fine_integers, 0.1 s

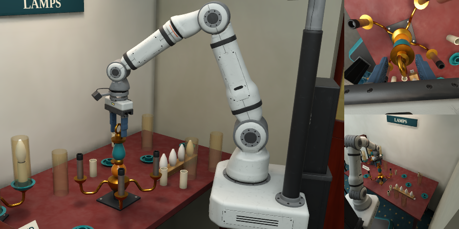R 526 -3 280, 0 0 -100, 79 -61 0, 54. Camera 92 1384 809, 16 -94 -30, -98 -18 4
52643,-278,28002,28193,13853,38,5378

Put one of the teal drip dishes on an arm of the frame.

52666,85,31780,28133,13976,36,5378
